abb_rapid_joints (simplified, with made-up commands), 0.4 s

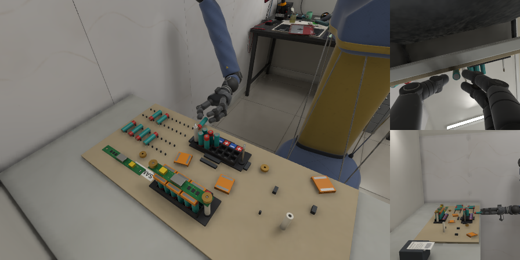R joints 51 78 -129 112 84 -15 -13, 580 -588 28, 100 -4 -2, 4 96 29, 27, tips 0 -25 177, 15 24 178, -15 25 179. Torso joints 712. Base. Camera 1147 -312 529, -64 -37 -67, -46 88 -5
MoveAbsJ [50.8,78.0,-129.4,111.8,83.6,-15.0,-13.1], v10, fine, tool0;
g_MoveTo 27.0;
Set_thumb [0.0,-25.2,176.7];
Set_index [15.2,24.1,178.4];
Set_middle [-15.2,24.6,178.6];
Set_torso [712.4];
Set_base [0.0,0.0,0.0];

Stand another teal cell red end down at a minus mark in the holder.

MoveAbsJ [47.0,77.6,-124.8,110.9,83.7,-14.5,-12.3], v50, fine, tool0;
g_MoveTo 27.2;
Set_thumb [0.0,-25.4,176.8];
Set_index [15.2,23.6,178.1];
Set_middle [-15.2,24.5,178.6];
